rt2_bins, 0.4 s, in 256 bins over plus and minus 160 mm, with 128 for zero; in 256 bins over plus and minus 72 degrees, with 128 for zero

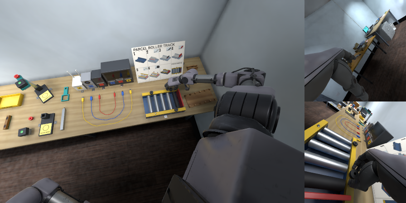R 282 -518 78, 0 0 -100, 92 38 0, 32, tips 15 23 124, 23 70 125, 5 70 125, -11 40 66, -27 38 59. L 436 495 297, -26 37 -89, 11 -91 -41, 96, tips 15 12 123, 26 -105 124, 5 -106 125, -16 -106 122, -40 -102 103. Base. Head -60 68. Camera 189 -49 924, 19 -33 -93, -87 -50 0

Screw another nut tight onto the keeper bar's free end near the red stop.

0 128 129 129 128 128 191 171 128 128 128 128 128 128 128 128 128 128 128 128 128 128 128 128 128 128 128 128 128 0 128 128 128 128 128 128 128 128 128 128 128 128 128 128 128 128 128 128 128 128
